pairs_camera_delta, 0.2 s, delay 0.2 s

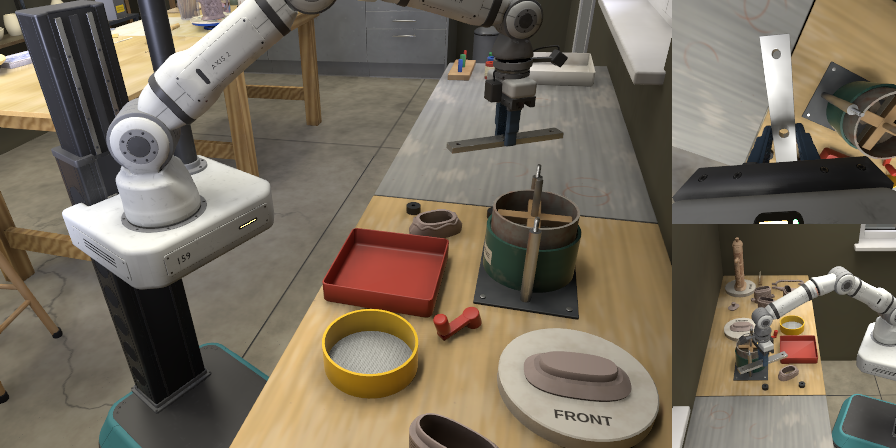R 335 -174 1068, 7 86 51, 19 49 -85, 32. Base. Camera 594, -6 -86 -51

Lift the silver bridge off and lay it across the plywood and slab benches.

position x=+3 y=+12 z=+106 rotation rx=+2.1 ry=+22.2 rz=+13.3 grip=-10
